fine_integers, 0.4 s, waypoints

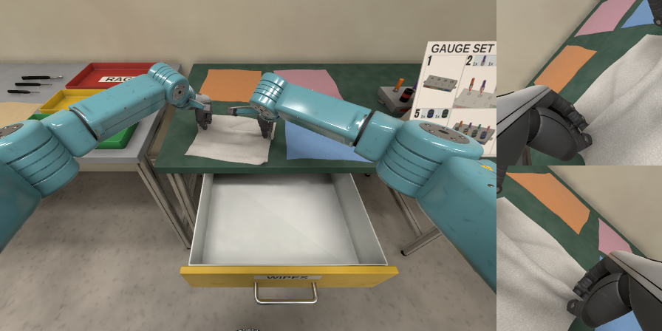R 671 -53 882, 2 0 -100, 98 -22 2, 0, tips 15 41 122, 19 56 124, 5 57 124. L 712 139 882, 1 0 -100, -97 22 -1, 0, tips 16 -42 122, 21 -56 125, 4 -55 124. Base. Head 0 49. Camera 166 0 1310, 66 0 -75, 0 -100 0
67110,-5282,88206,24432,19555,160,0,1522,4147,12216,1924,5567,12382,464,5718,12389,71181,13895,88175,-19541,24513,-107,0,1634,-4184,12243,2150,-5637,12461,443,-5480,12402,0,0,0,11,8511

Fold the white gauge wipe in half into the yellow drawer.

66817,-5290,92035,24384,19702,40,0,1868,6158,11235,1959,4142,11774,431,5057,12092,70648,13894,91966,-19747,24324,-102,0,1843,-6462,11251,1950,-3939,11761,482,-4728,12060,-4,-10,-3,6,8511
